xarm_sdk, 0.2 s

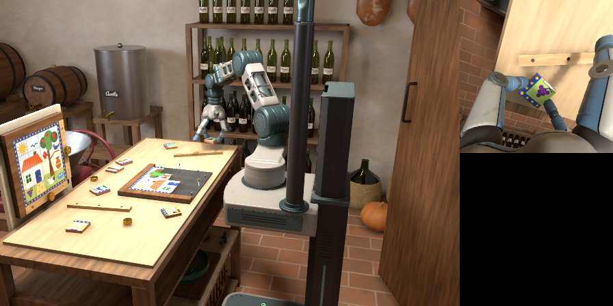R 390 -476 891, 3 6 -100, 93 -37 1, 49, tips 0 -34 157, 125 0 137, 0 34 158, -127 0 135. Base. Camera -165 1301 1510, 24 -90 -35, -97 -26 0
arm.set_servo_cartesian([390.0, -475.7, 890.7, 179.5, -3.9, 68.3])
arm.set_gripper_position(260)
arm.move_thumb(0.0, -33.8, 157.0)
arm.move_index(124.7, 0.0, 136.8)
arm.move_middle(0.0, 34.2, 157.5)
arm.move_ring(-126.6, 0.0, 135.5)
base.move(0.0, 0.0, 0.0)

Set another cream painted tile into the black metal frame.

arm.set_servo_cartesian([386.5, -424.2, 897.6, 180.0, -4.0, 61.3])
arm.set_gripper_position(180)
arm.move_thumb(0.0, -19.7, 152.0)
arm.move_index(126.0, 0.0, 135.5)
arm.move_middle(0.0, 10.0, 147.9)
arm.move_ring(-126.5, 0.0, 135.6)
